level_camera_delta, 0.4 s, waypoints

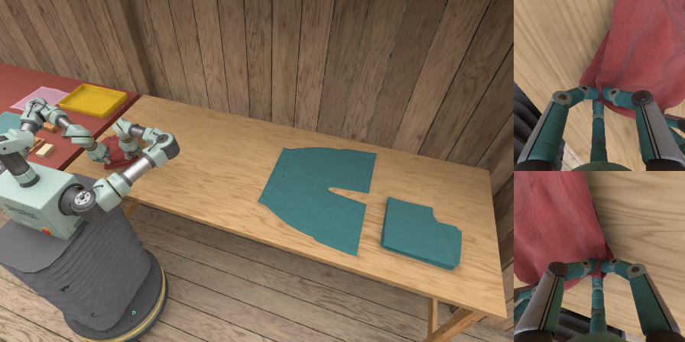R -681 1163 1198, -19 95 24, 71 30 -63, 5, tips 0 -11 144, 6 5 142, -12 3 145. L -804 1163 1158, 2 95 31, 21 -31 93, 4, tips 0 12 144, 8 -3 142, -6 -6 143. Base. Camera 1226, -2 74 67, 100 3 0

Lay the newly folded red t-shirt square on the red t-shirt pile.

R500498500500500500519t500491502i513506504m494508502 L500497500500500500516t500508502i509492504m489496503 B500500500
